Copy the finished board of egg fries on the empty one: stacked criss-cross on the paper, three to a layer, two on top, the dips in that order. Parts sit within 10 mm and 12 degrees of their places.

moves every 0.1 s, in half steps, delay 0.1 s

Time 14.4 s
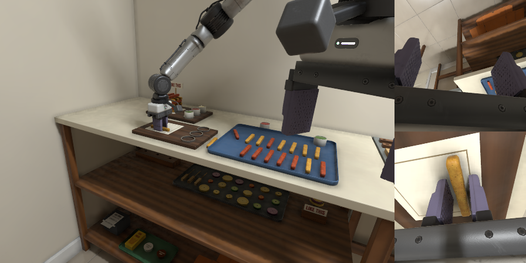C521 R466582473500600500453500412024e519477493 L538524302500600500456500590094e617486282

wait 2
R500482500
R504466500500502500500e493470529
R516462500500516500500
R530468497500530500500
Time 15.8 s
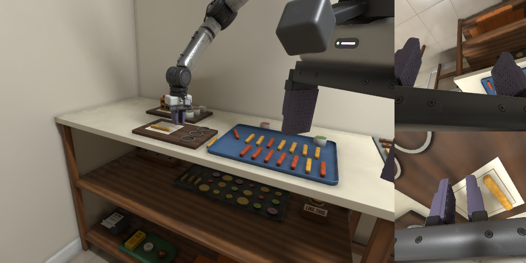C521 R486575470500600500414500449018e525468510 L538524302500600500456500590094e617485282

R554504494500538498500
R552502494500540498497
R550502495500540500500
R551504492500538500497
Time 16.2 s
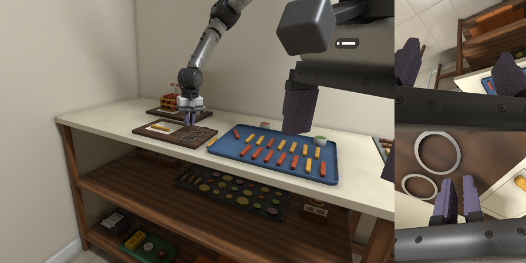C521 R497575469500600500403500475012e529469514 L538524302500600500456500590094e617485282

R553504492500538500500
R553502492500538500497
R554504494500538500500
R552504494500540500500
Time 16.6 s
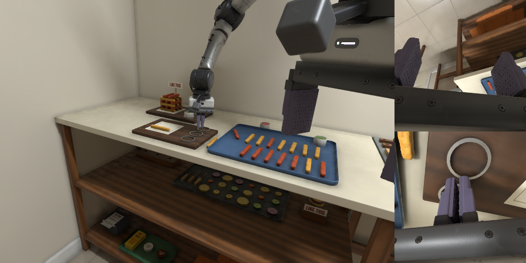C521 R509576467500600500400500503000e534470517 L538524302500600500456500590094e617485282

R551504492500540500500
R551502492500538500500
R550504495500538500500
R542502495500536500500
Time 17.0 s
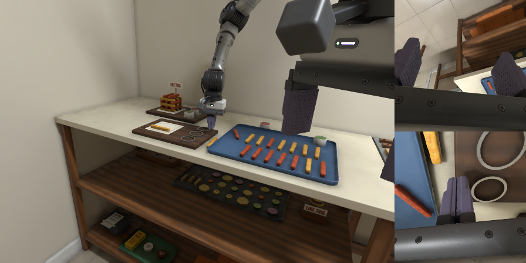C521 R520576466500600500405500532000e540471519 L538524302500600500456500590094e617485282

R524502497500522500500
hold
hold
hold
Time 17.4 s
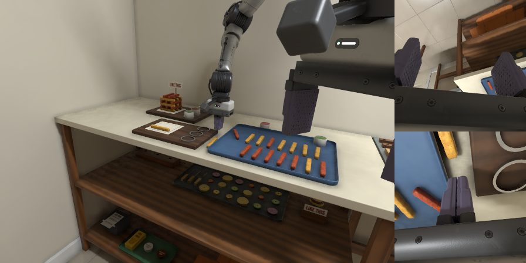C521 R525577465500600500412500547000e543472520 L538524302500600500456500590094e617485282

R500516500
R500530500
R500538498
R498536500
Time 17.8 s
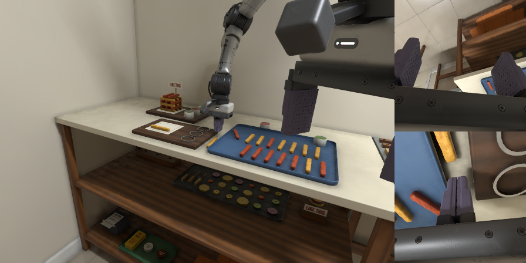C521 R525580465500600500412500547000e544475518 L538524302500600500456500590094e617485282

R498528500
R498516498
R495508490
R492502483
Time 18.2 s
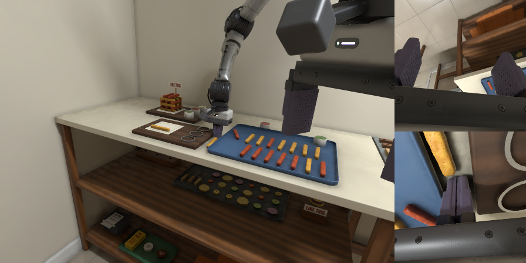C521 R525586465500600500412500547000e544478516 L538524302500600500456500590094e617485282

R491500475
R491500471e488510483
R488500465
R486498463
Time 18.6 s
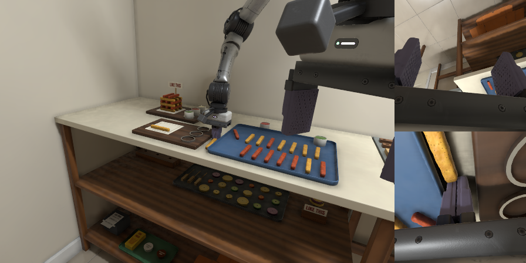C521 R523586460500600500412500547000e543481513 L538524302500600500456500590094e617486282

R486500463
R482500464
R480500464
R480500464
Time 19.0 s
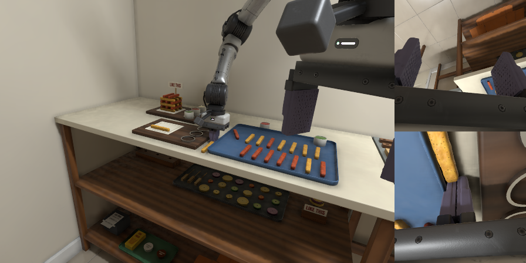C521 R520586453500600500412500547000e541484508 L538524302500600500456500590094e617486282

R485500471
R487500477
R495500488
R500500496
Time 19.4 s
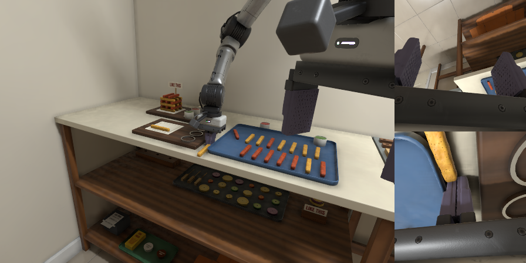C521 R516586446500600500412500547000e539486503 L538524302500600500456500590094e617486282

hold
hold
R500492502
R500482504
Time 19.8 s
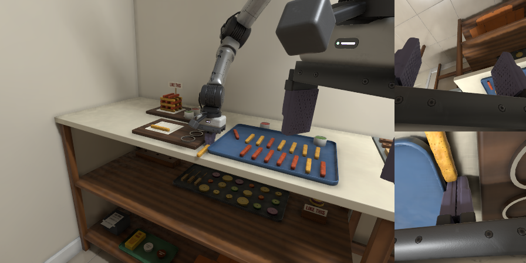C521 R516586446500600500412500547000e539487503 L538524302500600500456500590094e617486282

R500470504
R498462496500500500524
R486462467
R473468437500498500500
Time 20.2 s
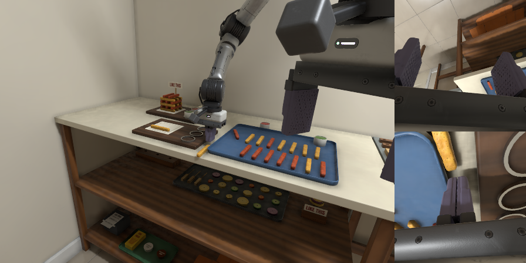C521 R516581446500600500412500547000e539484506 L538524302500600500456500590094e617486282

R465484415498494500500
R465498415500494500500
R473502433500496500500
R481502452500496500500
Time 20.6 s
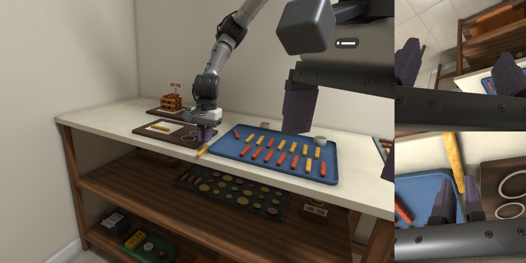C521 R510577431500600500410500544019e534488496 L538524302500600500456500590094e617486282

R490502479
R495500492
R500500500
hold
